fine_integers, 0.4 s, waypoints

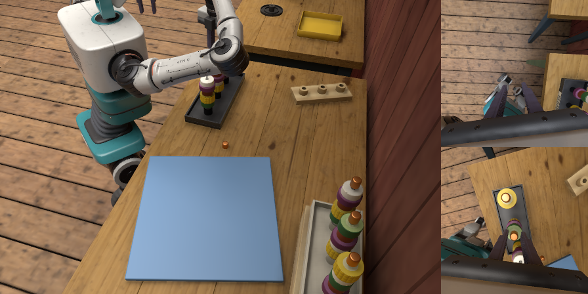R 372 -186 193, 0 0 -100, 32 -95 0, 34. L 283 193 239, 1 0 -100, 79 -62 1, 40. Base. Camera -195 -1095 870, 37 57 -73, 84 -54 0
37193,-18569,19288,-30993,-5037,51,3398,28309,19274,23918,28210,13712,170,4029,0,0,0

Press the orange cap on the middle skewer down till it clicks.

37113,-18546,20931,-30993,-5032,65,3398,28309,19275,23917,28211,13712,170,4029,-26,-4,-2
